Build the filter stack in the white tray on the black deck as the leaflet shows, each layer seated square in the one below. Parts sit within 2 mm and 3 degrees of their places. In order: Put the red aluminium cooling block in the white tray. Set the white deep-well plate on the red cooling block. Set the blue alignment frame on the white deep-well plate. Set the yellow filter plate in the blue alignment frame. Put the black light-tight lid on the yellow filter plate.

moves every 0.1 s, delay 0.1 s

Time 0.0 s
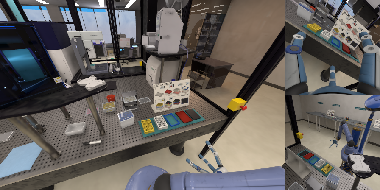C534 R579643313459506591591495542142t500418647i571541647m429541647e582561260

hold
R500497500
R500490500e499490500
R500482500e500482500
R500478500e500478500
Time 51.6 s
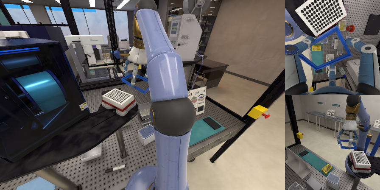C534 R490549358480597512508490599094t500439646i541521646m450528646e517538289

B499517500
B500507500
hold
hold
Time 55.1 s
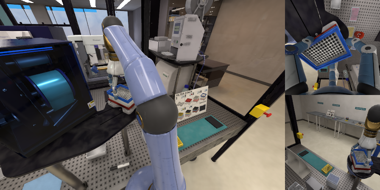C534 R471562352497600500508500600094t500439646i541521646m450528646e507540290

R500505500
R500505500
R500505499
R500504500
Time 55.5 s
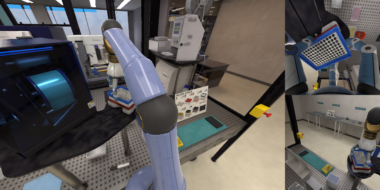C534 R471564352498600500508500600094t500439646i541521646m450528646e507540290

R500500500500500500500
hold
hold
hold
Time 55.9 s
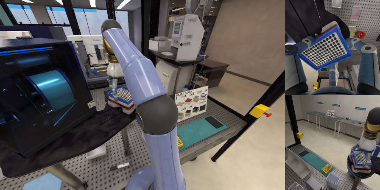C534 R471563352498600500508500600094t500439646i541521646m450528646e507540289

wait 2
R500500501
R500499502
hold
Rt501515500i493492499m510487500
Rt500505500i498497500m503496500
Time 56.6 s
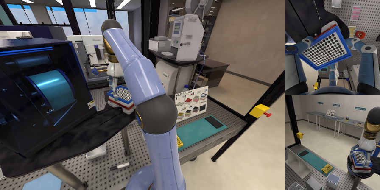C534 R471563352498600500508500600095t500439646i541521646m449528646e507540290

Rt500499500i501500500m499500500
Rt500499500i501501500m499500500
Rt500499500i502501500m499501500
Rt500499500i502501500m498501500
Rt500496500i506504500m495502500
Rt500491500i515510500m491505500
Rt500491500i517511500m491506500
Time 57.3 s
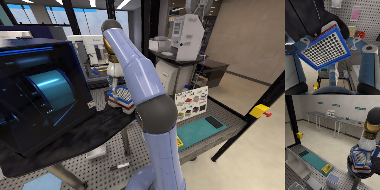C534 R471563352498600500508500600115t500430646i552528647m442533646e507540290

Rt500496501i512509500m495504501
Rt500501501
Rm501500501
Rt500502500m501499500
hold
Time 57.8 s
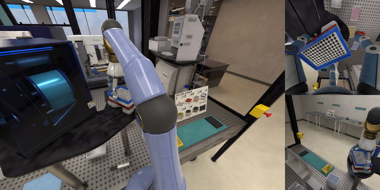C534 R471563352498600500508500600124t500430647i560535647m439535647e507540290

hold
R500496500501500502500
R500492500502500504500
R501486499504500506500
R502480499505500508500
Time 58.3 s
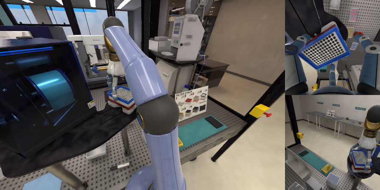C534 R471559352491599504508497600124t500430647i560535647m439535647e508539289

R505475499506500509500
R509472501507501510500
R519474505508505511500
R530477511508510510500t500502500i498499500m502499500
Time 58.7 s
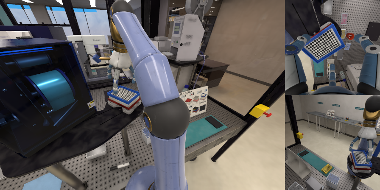C534 R475549353478597514512488599124t500430647i560535647m439535647e514538285

R542485520508518509500t500504500i496498500m504498500
R550493529508526508500t500504500m504498500
R556499530508531507500t500503500i496498500m504498500
R557503527509533507500t500503500i497498500m504498500
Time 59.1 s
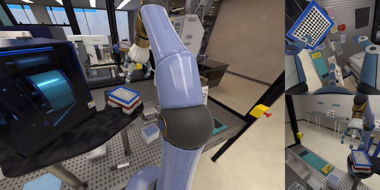C534 R496545364475591533547481586116t500434647i557533647m443533647e521536279

R557510517510534508500
R557518507510535508500t500503500
R556525496509535507500i495497500m505497500
R552531489509534507500t500499500i499500500m500499500
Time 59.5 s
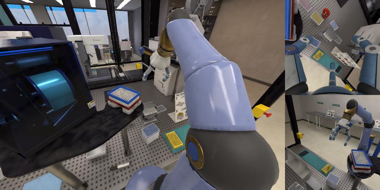C534 R521552369487582555585481549109t500437647i554531647m446531647e530537262

R550534485509533507500t500502500i496498500m504498500
R549535483509532507500t500501500i502501500m498501500
R550536484509533507500t500501500
R548535485508532507500
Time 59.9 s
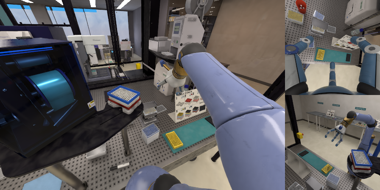C534 R543567363509574567599489500107t500438647i553531647m447530647e532541243

R543531486507529506500
R537527488506525505500
R527521491504519504500
R519515494503513503500
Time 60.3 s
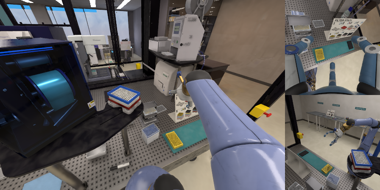C534 R560578358527569567593499463108t500438647i554531647m446531647e525542237

R510508497501507501500
hold
hold
hold
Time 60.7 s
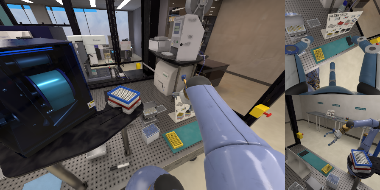C534 R562580357531568566591500458108t500438647i554531647m446531647e523542237

B501496500
B503485500
R502501501 B506472499
B509462499
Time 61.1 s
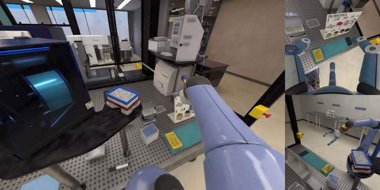C534 R563580357531568566591500458108t500438647i554531647m446531647e523542238

B510458499
B509461499
B506472499
B503485500
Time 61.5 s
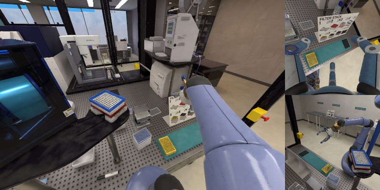C535 R563581357530569566591500458108t500438647i554531647m446531647e522542236

hold
hold
hold
hold
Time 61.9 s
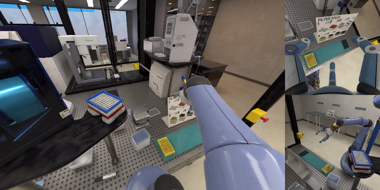C534 R563580357531569566591500458108t500438647i554531647m446531647e523542237

hold
hold
hold
R496508499496495499500
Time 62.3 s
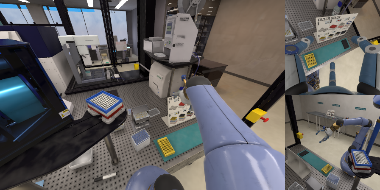C534 R563580357531569566591500458108t500438647i554531647m446531647e523542237

R492518498492490497500
R487528498488485496500
R483537497485480495500
R480544497482476495500
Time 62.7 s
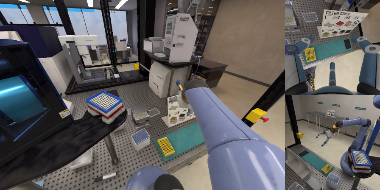C534 R557592356521578560597489479108t500438647i554531647m446531647e528542239

R478548496479473494500
R477550496478472494500
R478550496479473494500
R481553497480473495500
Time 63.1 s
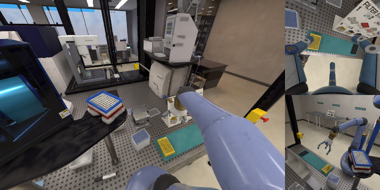C534 R547614354508592538595481525108t500438647i554531647m446531647e532538251

R486554499481475497500
R492556500482477499500
R496557500483479500500
R499557500486482500500
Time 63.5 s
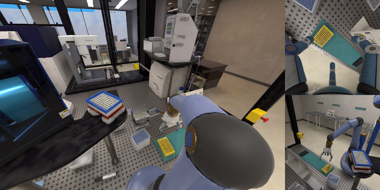C534 R542639353501599513579491561108t500438647i554531647m446531647e525536276

R501556500490485500500
R501552499494489501500
R501547499498493500500
R501538499500496500500
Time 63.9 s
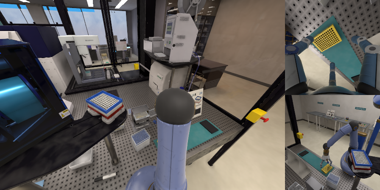C534 R542662352499600502567499574109t500438647i554531647m446531647e518541300

R500528499500498500500
R500518500
R500510500501499500500
R500504500
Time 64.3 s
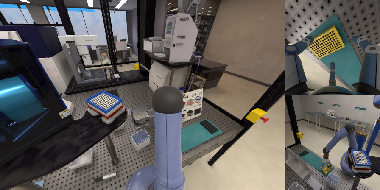C534 R542671353499600502565499576109t500438647i554531647m446531647e518545307

hold
hold
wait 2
R500505500
R500511499
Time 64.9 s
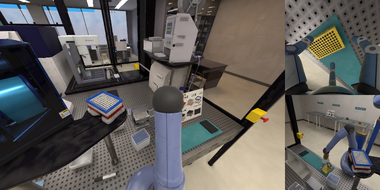C534 R542672353499600502565499576109t500438647i554531647m446531647e518545308

R500516500500501500500
R501518499
R500517500
R500514500
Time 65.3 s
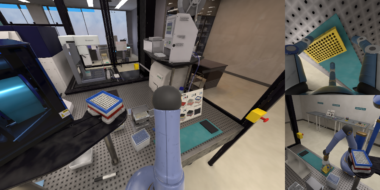C534 R542679352499600502566499575109t500438647i554531647m446531647e519549314

R500510500
R500506500
R500503499
hold
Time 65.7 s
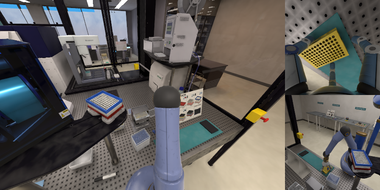C534 R542683352499600502566499575109t500438647i554531647m446531647e520550317

hold
Rt500503500i498499500m502499500
Rt500509500i493496500m507496500
Rt500512500i490494500m510494500
Ri490494500m510494500
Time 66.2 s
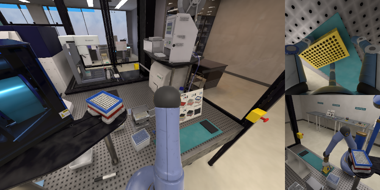C534 R542683352499600503566499575099t500443647i550529647m450529647e520550317

Rt500494500i490494500m501500500
Rt500497500i497498500m505496500
Rt500506500i491495499m513491499
Rt500516499i484491497m521487497
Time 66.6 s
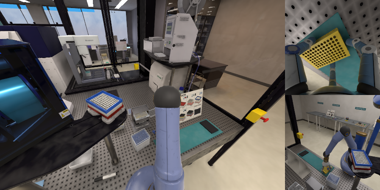C534 R542683352499600503566499575089t500442647i541523647m454527647e520550317

Rt500517499i483491497m520488497
Rt500522497i481489495m523484494
hold
Rm523483494
Rm522482495
R500499500
R500493501t500519498i483490496m521482495
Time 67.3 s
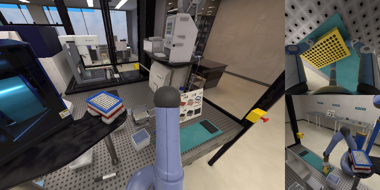C534 R542683352499600503566499575083t500445646i538522646m458527646e520550317

R500485501
R500475500t500518498i484491496m520482495
R500465500m519482495
R498455500501499500500
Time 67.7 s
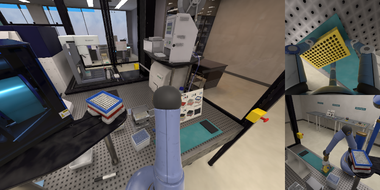C534 R542675352499600503566499575083t500445646i537522646m458527646e518545308

R496449499501498500500i485491496
R492443498502495500500m519483496
R489440497504493501500
R487438496505492501500
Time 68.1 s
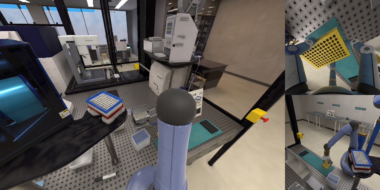C534 R539648352498600507561495579083t500445646i537522646m457526646e522537284

R485437495505491501500
R484438495505491501500
R484439496505491501500
R484438497505490501500i486491497m519482496
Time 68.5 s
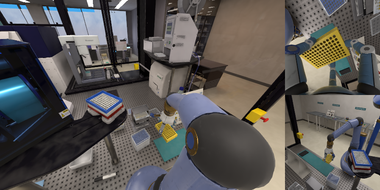C534 R534625350496599515551489585083t500445646i537522646m457526647e532537262

R482439497504490501500
R479440498503491502500
R476441500502491502500e507502497
R472442502501490502500
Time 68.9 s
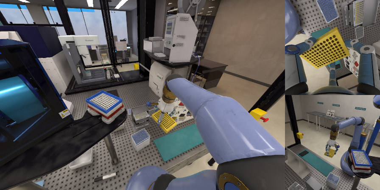C534 R524595349492597521538484591083t500445646i537522646m456526647e536538255

R470444503501490503500
R467445505500490503500
R465445505499490503500
R465447506499490503500
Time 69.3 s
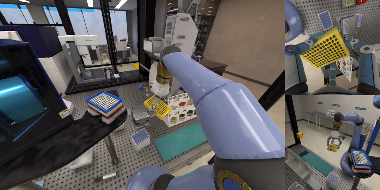C534 R511571350485597520525485596083t500445646i537522646m456526647e532537262

R466448506499490503500i487490497m519482495
R469453505499491503500
R473462505499493502500
R480471504499494502500
